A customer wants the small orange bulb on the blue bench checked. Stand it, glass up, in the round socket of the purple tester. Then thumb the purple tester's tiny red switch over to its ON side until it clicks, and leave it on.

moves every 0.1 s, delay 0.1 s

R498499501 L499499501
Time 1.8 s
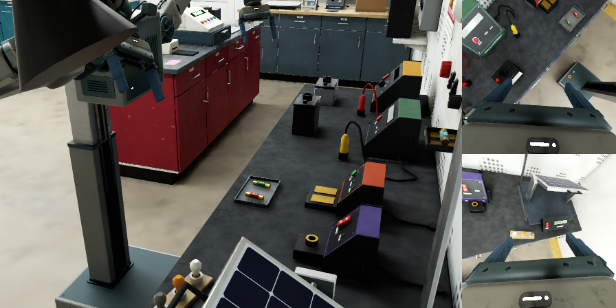C525 R458574477535573442455458421110e359573491 L530591705520590462405508468110e457541792

R500502499501501499500
R503506496502502499500e508516496
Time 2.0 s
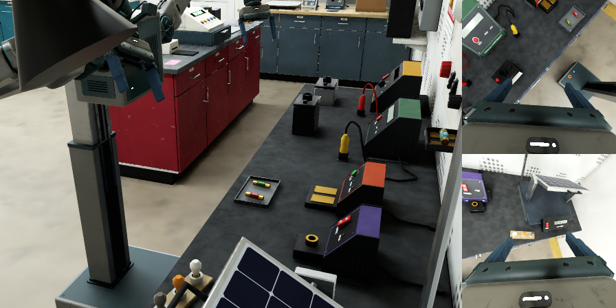C525 R458574477535573442455458421110e359573491 L530591705520590462405508468110e457541792

R507514492504503498500e506511497
R511521488506504497500e499495501
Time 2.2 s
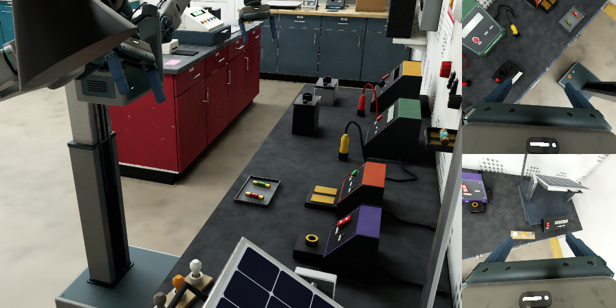C525 R458575476535574442454460421110e360575491 L530591705520590462405508468110e457540792

R512527485507505497500e505510498
R512530485508506496500e502501499
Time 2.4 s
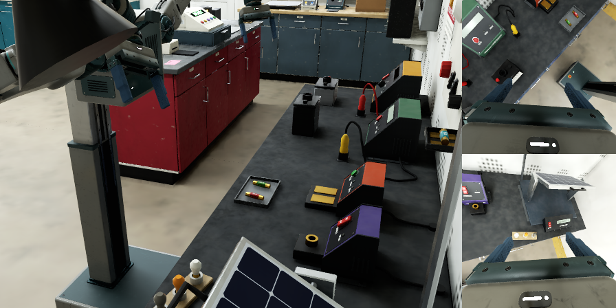C525 R460579474534575444452463421110e361576490 L530591705520590462405507468110e457540792

R512533486509507496500e502503499
R511535485509507496460e499493500
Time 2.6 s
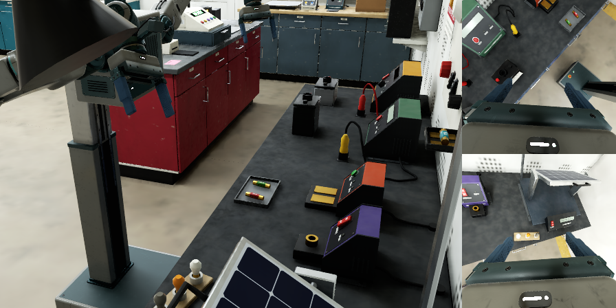C525 R463584471534577446448468421110e361577490 L530591705520590462405508468110e457540792

R510535487508507497460e508523497
R509535488508507497463e517542496
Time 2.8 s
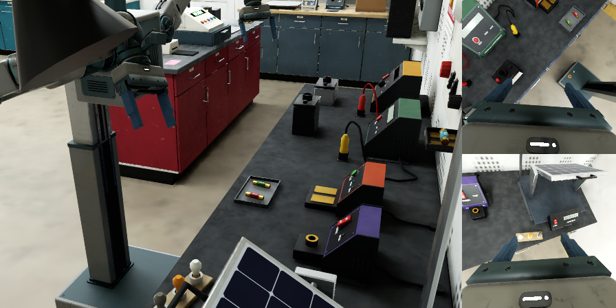C525 R465590469533579449444473421079e361576490 L530591705520590462405508468110e457540792

R509535490507507497500
R509540488508508498500
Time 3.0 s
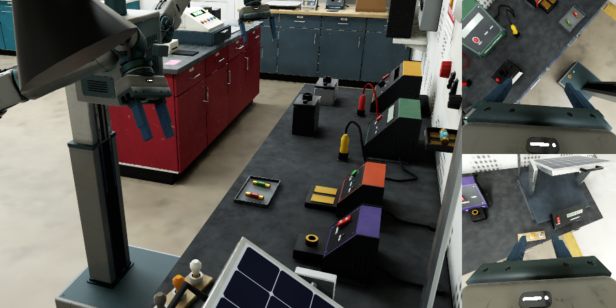C525 R466595467533581451441477423052e363581490 L530591705520590462405508468110e457540792

R509548488509509498500
R509554488510510498500
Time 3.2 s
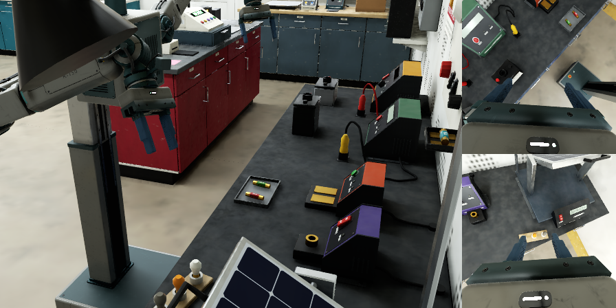C525 R468602465532583453438481424052e366588489 L530591705520590462405508468110e457540792

R508558489510511498500
R506559491509511498500
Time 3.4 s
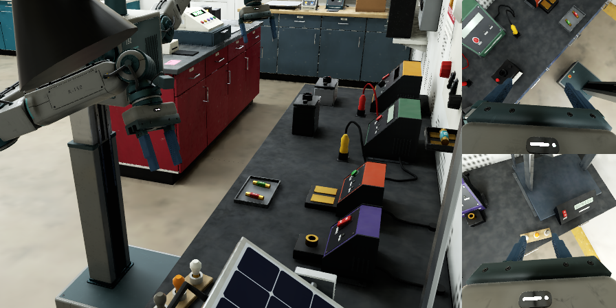C525 R470613462530585457432487428052e370599490 L530591705520590462405508468110e457540792

R504560492509511499500
R502561493508511499500
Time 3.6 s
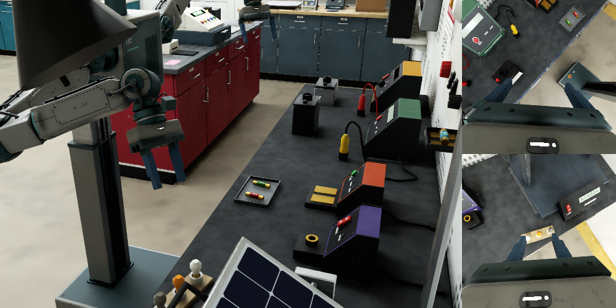C525 R471621461528587459429490431052e370603490 L530591705520590462405508468110e457540792

R500561494508510500500
R499561496507510500500
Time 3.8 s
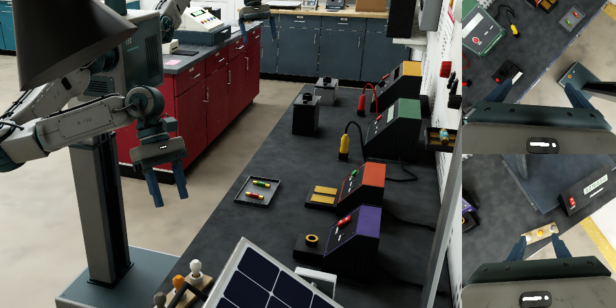C525 R472631460526589462425494435052e372609492 L530591705520590462405508468110e457540792

R498561497507509501500
R497560498506508501500
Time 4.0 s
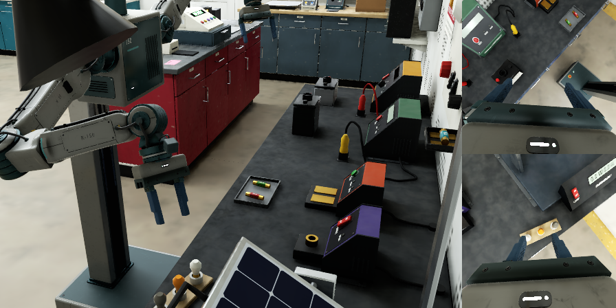C525 R472641459524590464421496439052e372614493 L530591705520590462405508468110e457540792

R496558499505507501500
R496549500504506501500
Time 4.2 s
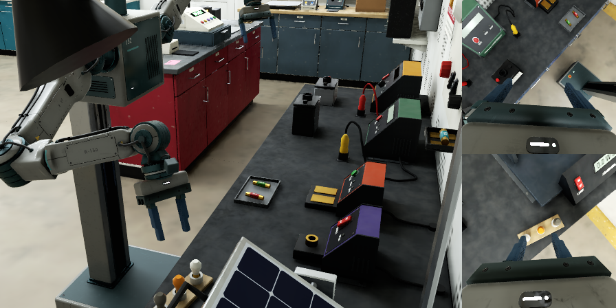C525 R471650459522592466419498442052e373620496 L530591705520590462405508468110e457540792

R497537500
R498522500
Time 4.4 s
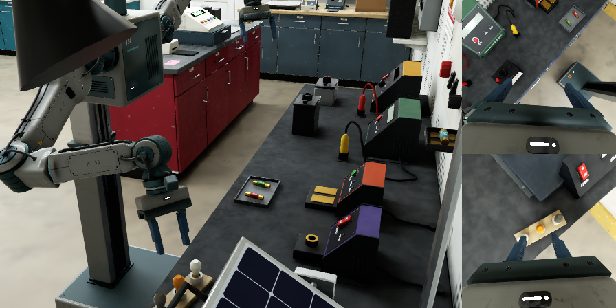C525 R471659459520592468417499445052e374625498 L530591705520590462405508468110e457540792

R499511500
hold
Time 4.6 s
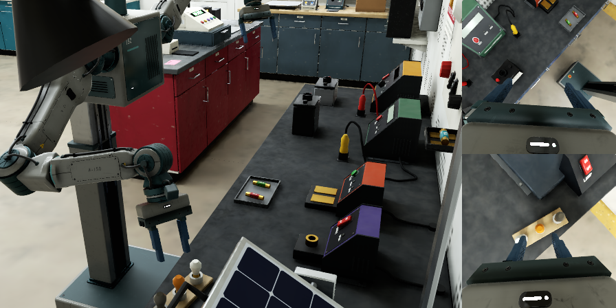C525 R471662458520593468416499445052e374628499 L530591705520590462405508468110e457540792

hold
hold
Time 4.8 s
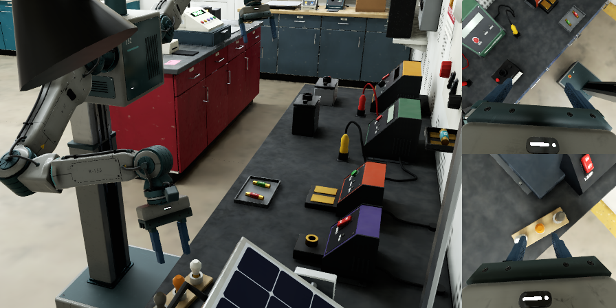C525 R471663458520593468416499445052e374629500 L530591705520590462405508468110e457540792

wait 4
R498497501
hold
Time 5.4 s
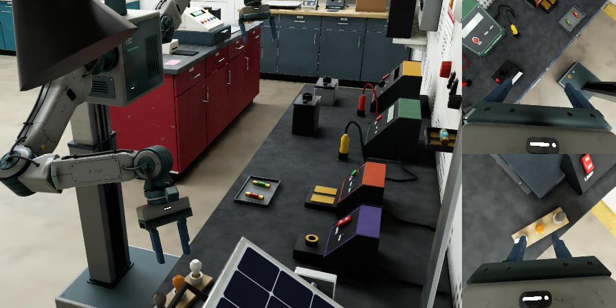C525 R471663458520593468416499445052e374629500 L530591705520590462405508468110e457540792

R498497501
hold
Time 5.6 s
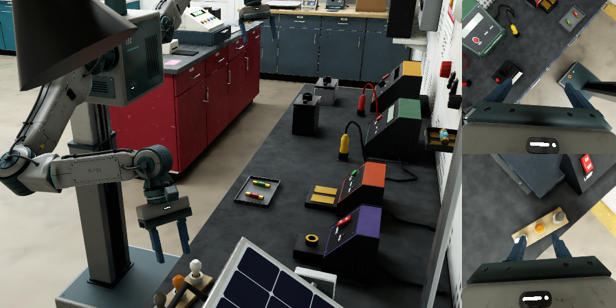C525 R471663458520593468416499445052e374629500 L530591705520590462405508468110e457540792

hold
R499500500
R500505498
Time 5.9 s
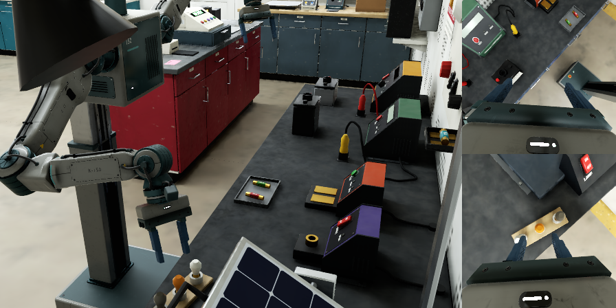C525 R471662458520593468416499445052e374629499 L530591705520590462405508468110e457540792

R502513494
R504524490
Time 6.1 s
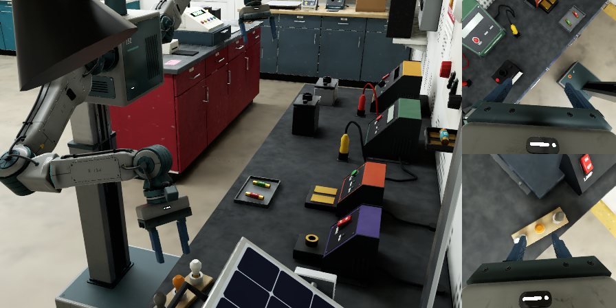C525 R471663458520593468416499445052e374629500 L530591705520590462405508468110e457540792

R506532486
R506532488
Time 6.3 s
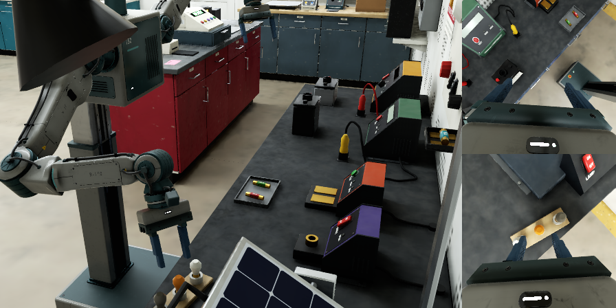C525 R471666457520593468416499445052e375631501 L530591705520590462405508468110e457540792

R505526490
R503519493
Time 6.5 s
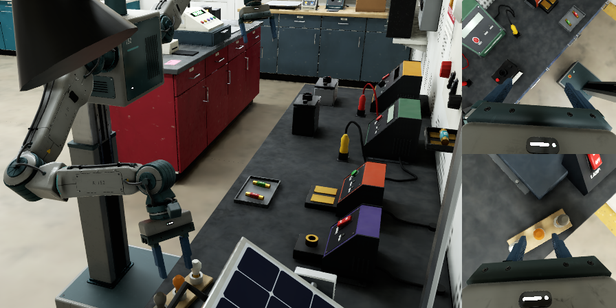C525 R472672455520593468416499445052e378636503 L530591705520590462405508468110e457540792

R501513496
R500508498
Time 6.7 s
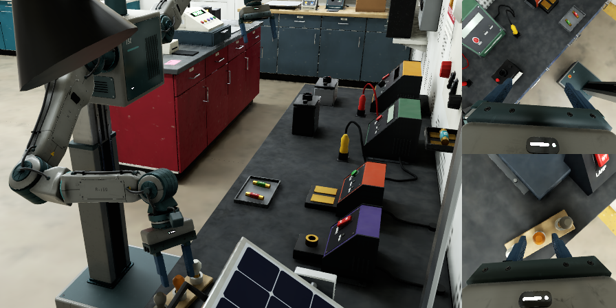C525 R473676453520593468416499445052e379638504 L530591705520590462405508468110e457540792

R500503499
hold
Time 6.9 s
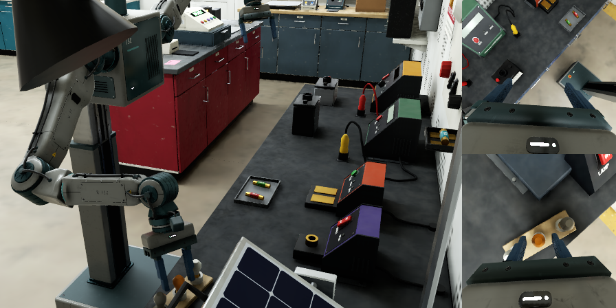C525 R473677453520593468416499445052e380639505 L530591705520590462405508468110e457540792

R500499500500500500469
hold
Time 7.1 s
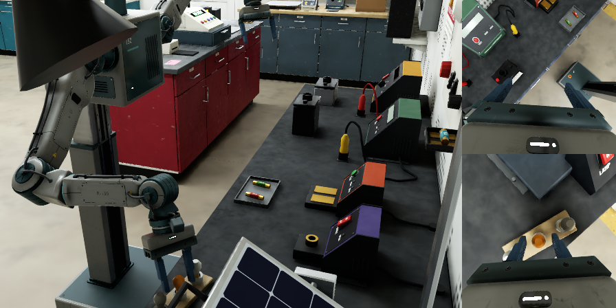C525 R474678452520593468416499445052e380639505 L530591705520590462405508468110e457540792

hold
hold
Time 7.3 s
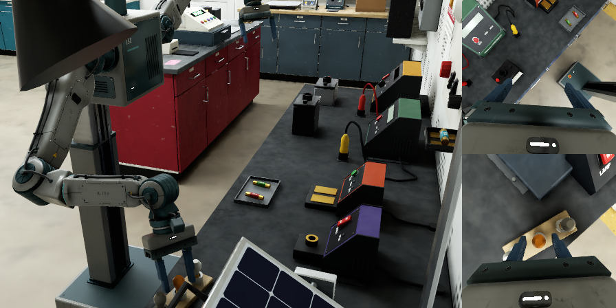C525 R474678452520593468416499445052e380639505 L530591705520590462405508468110e457540792

hold
hold
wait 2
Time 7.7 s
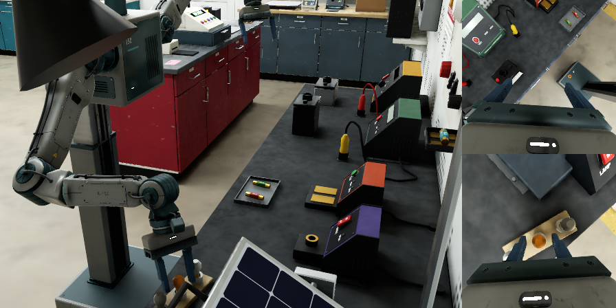C525 R474678452520593468416499445052e380639505 L530591705520590462405508468110e457540792

hold
hold
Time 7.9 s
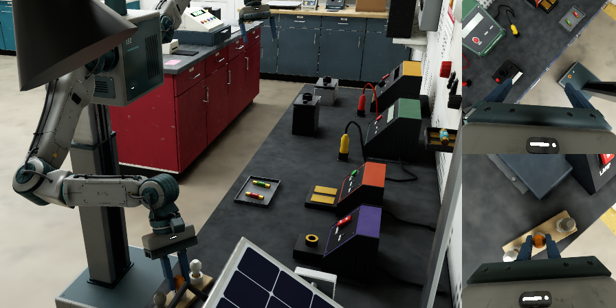C525 R474678452520593468416499445026e380639505 L530591705520590462405508468110e457540792

hold
R499499500500500499495
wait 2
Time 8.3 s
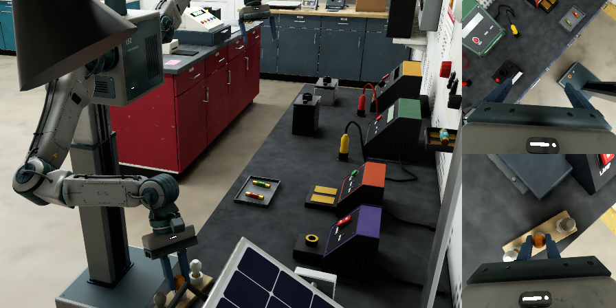C525 R474678452520593468416499445026e380639505 L530591705520590462405508468110e457540792

R499499501500500500500
hold
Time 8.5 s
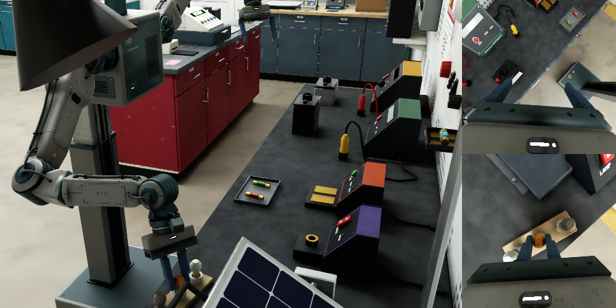C525 R474678452520593468416499445026e380639505 L530591705520590462405508468110e457540792

hold
R499491501
R499483500
R499468500
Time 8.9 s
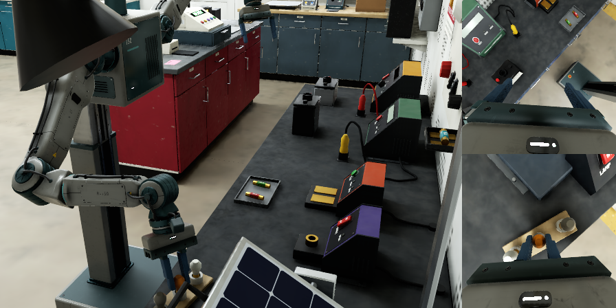C525 R474678453520593468416499445026e380639505 L530591705520590462405508468110e457540792

R501457502
R512452508
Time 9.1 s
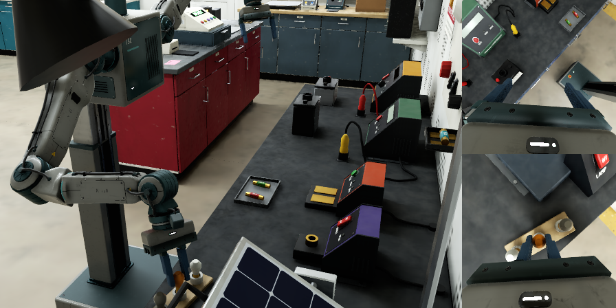C525 R474672452520593468416499445026e380636503 L530591705520590462405508468110e457540792

R526455515500499500500
R542468523
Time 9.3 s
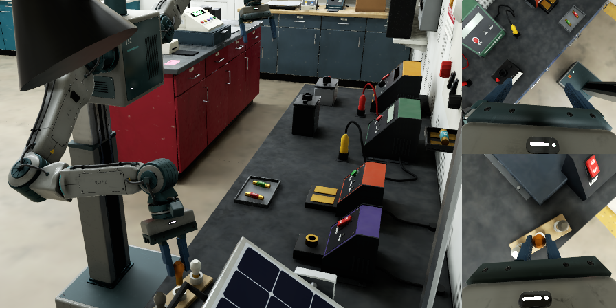C525 R474666453520593468416499445026e381635502 L530591705520590462405508468110e457540792

R553481529500498500500
R559491533500498500500
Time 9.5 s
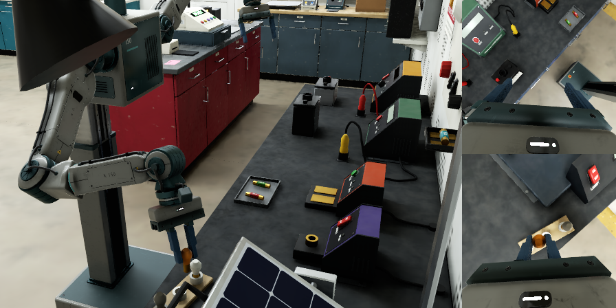C525 R480660456520593468417499445026e388637503 L530591705520590462405508468110e457540792

R561495534500498500500
R562496534500498500500
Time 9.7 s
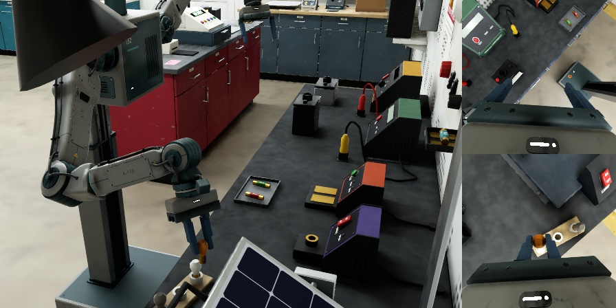C525 R492659462521593469417499444026e406645511 L530591705520590462405508468110e457540792

R562497535499498500500
R562497535499498500500
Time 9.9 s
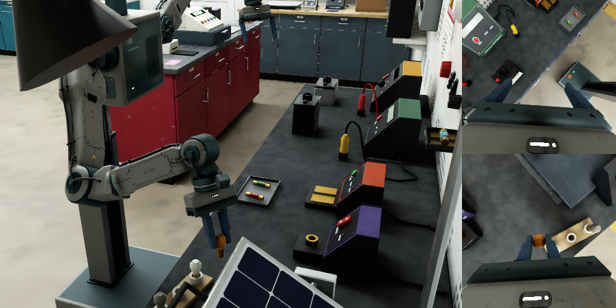C525 R502658467521593469418499443026e418648517 L530591705520590462405508468110e457540792

R562498535499498500500
R562498535500498500500
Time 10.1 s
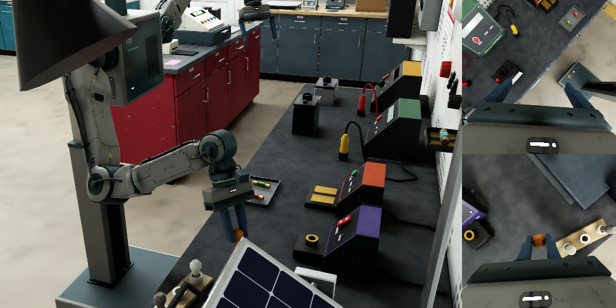C525 R512658473521593469419499442026e429650523 L530591705520590462405508468110e457541792

R562498534500497500500
R562498534
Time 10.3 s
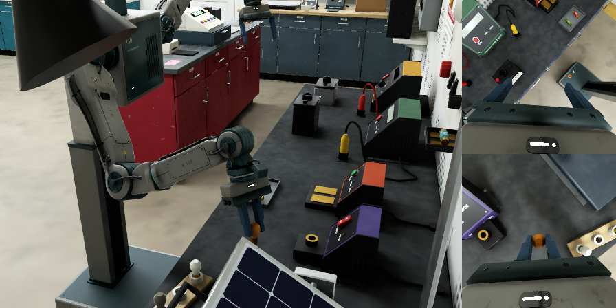C525 R522658478521593469419499441026e439649530 L530591705520590462405508468110e457541793

R561498534500498499500
R560499534500498499500
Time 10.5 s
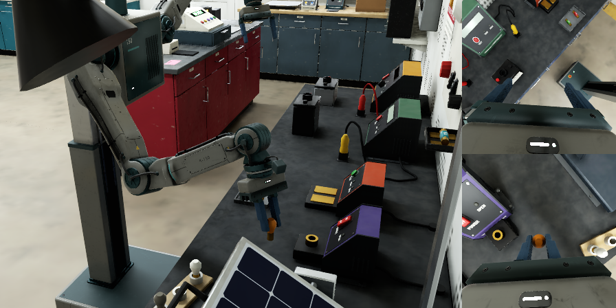C525 R532658484521593470420499440026e449647536 L530591705520590462405508468110e457541793

R558501533500498499500
R552509529
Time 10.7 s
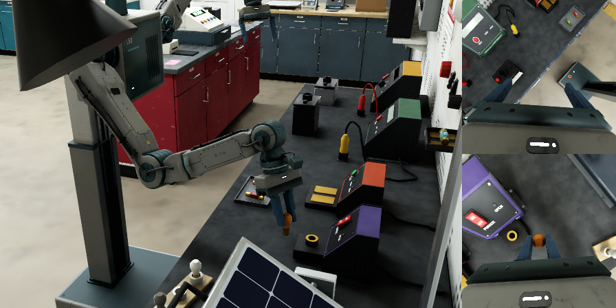C525 R539658488522593470420499440026e452645539 L530591705520590462405508468110e457541793

R543517524499498500500
R528522516
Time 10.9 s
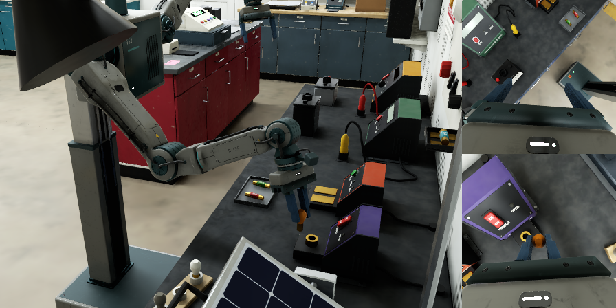C525 R548659493522593470421499439026e459642544 L530591705520590462405508468110e457541793

R515522509
R505516503
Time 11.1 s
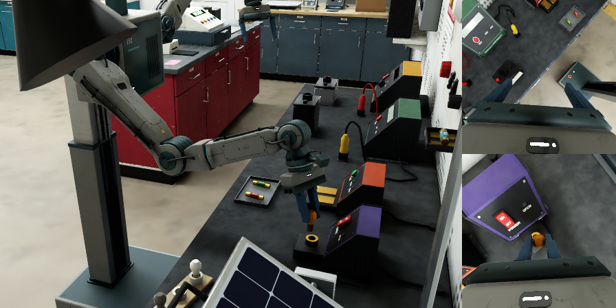C525 R554663496522593470422498438026e463640547 L531591705520590462405507468110e457541793

hold
hold
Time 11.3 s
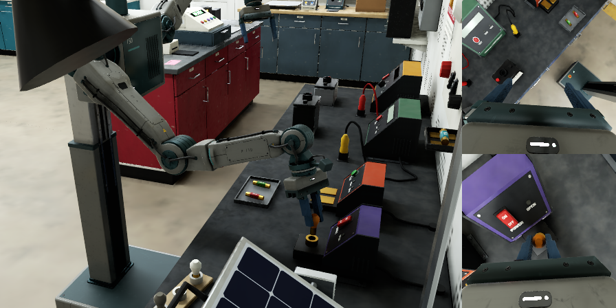C525 R556666497522593470422498438026e464640548 L531591705520590462405507468110e457541793

R499500500
hold
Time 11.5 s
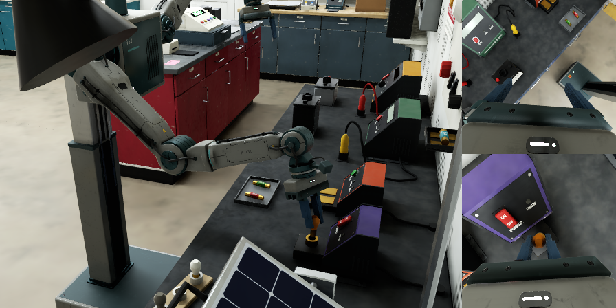C525 R556667497523593470422499438026e464641548 L530591705520590462405508468110e457541793

hold
hold
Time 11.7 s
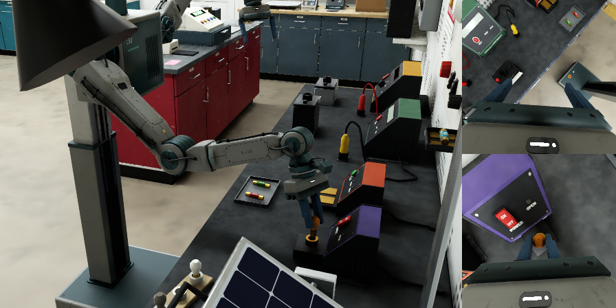C525 R556667497522593470422499438026e464641548 L530591705520590462405507468110e457541793

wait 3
R498499498
hold
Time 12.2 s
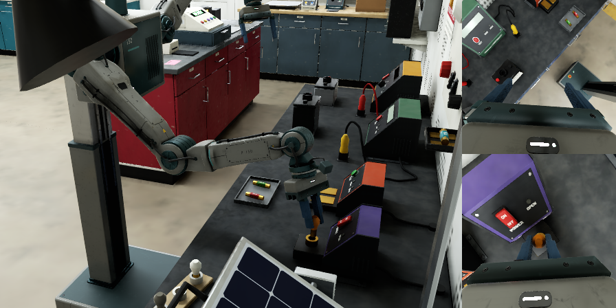C525 R556667497522593470422499438026e464641548 L530591705520590462405507468110e457541793

hold
R498499499
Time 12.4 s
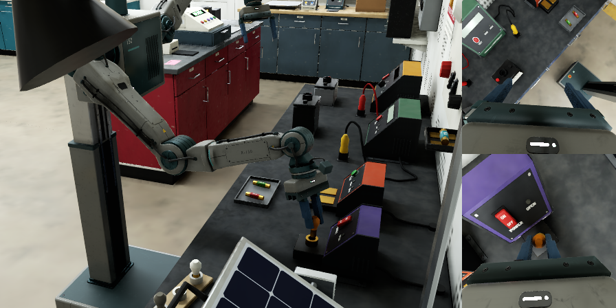C525 R556667497522593470422499438026e463641548 L530591705520590462405507468110e457541793

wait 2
R498499500
R497500500
R496502500
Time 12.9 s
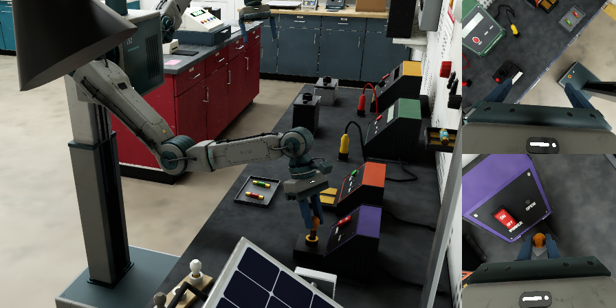C525 R556667497522593470422499438026e463641548 L530591705520590462405507468110e457541793

R497503499
R498504499
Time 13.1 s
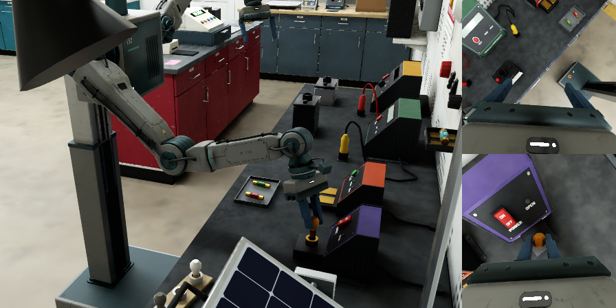C525 R555667497522593470422498438026e463641548 L530591705520590462405507468110e457541793

R498505499
R498506500
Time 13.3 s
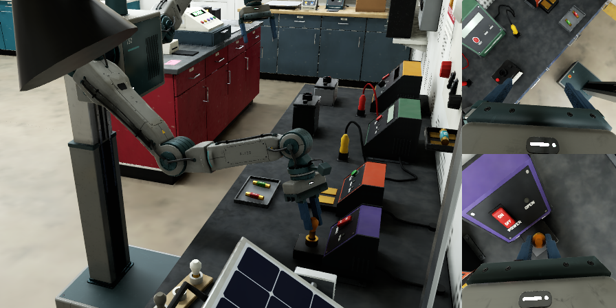C525 R555668497522593470422498438026e463641548 L530591705520590462405507468110e457541793

R498506500
R499505500
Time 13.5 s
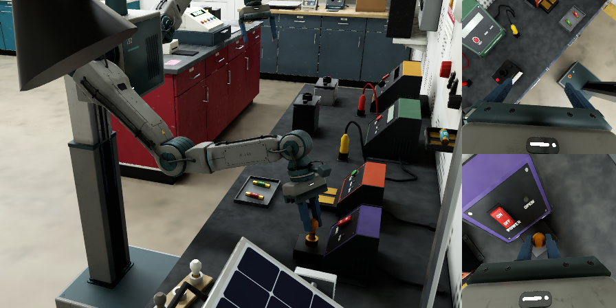C525 R555669497522593470422498438026e462642548 L530591705520590462405507468110e457541793

R499505500
R499505499
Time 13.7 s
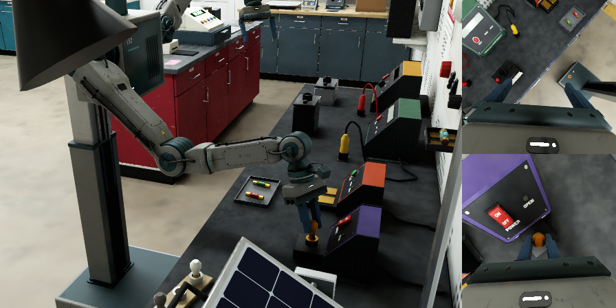C525 R555670497522593470422498438026e462642548 L530591705520590462405507468110e457541793

R499505499
R499505499
